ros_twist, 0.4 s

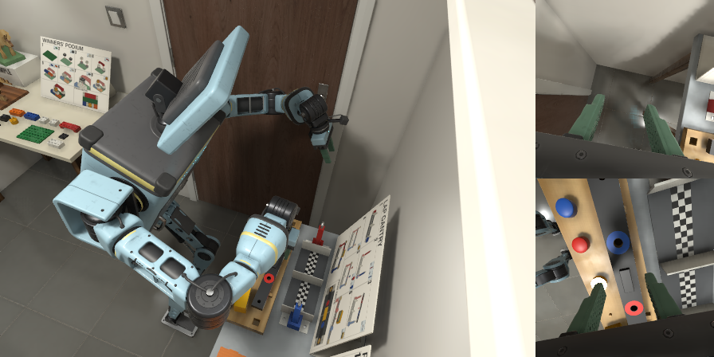R 457 -44 95, 0 -2 -100, 100 -3 1, 52. L 526 342 213, 41 8 -91, 1 -100 -8, 52. Base. Camera 581 -594 1030, -20 66 -73, 94 33 4

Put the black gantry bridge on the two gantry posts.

right_twist: {linear: {x: 0.003, y: 0.006, z: -0.058}, angular: {x: 0.03, y: 0.02, z: -0.01}}
right_gripper: {position: 0.049}
left_twist: {linear: {x: 0.000, y: 0.000, z: 0.000}, angular: {x: 0.00, y: 0.00, z: 0.00}}
left_gripper: {position: 0.052}
cmd_vel: {linear: {x: 0.000, y: 0.000}, angular: {z: 0.000}}
